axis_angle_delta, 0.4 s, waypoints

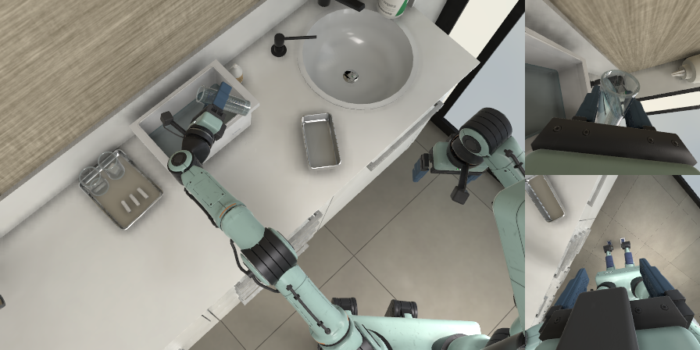R 297 14 317, 0 0 -100, 0 -100 0, 94. L 526 506 207, 95 -27 -16, 0 -51 86, 45. Camera -80 378 1343, 33 1 -94, 5 -100 1

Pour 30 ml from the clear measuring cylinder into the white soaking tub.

right position: 0.0 0.0 0.0
left position: 0.0 -0.1 1.0; rotation: -1.00 0.01 0.00 15.5; gripper: 4.0
